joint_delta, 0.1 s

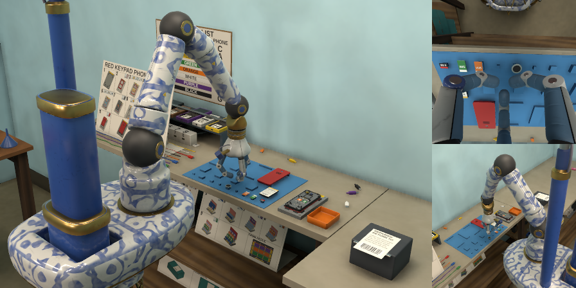R joints -18 27 -25 125 22 31 -85, 435 -25 44, 1 0 -100, 47 88 0, 18, tips 0 -17 133, 14 9 132, -15 9 133. Torso joints 512. Base. Camera -786 -1014 838, 69 61 -39, 66 -75 0

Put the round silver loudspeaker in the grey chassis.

R467488500520500495542501t500499500i501500500m500500500 B500500500
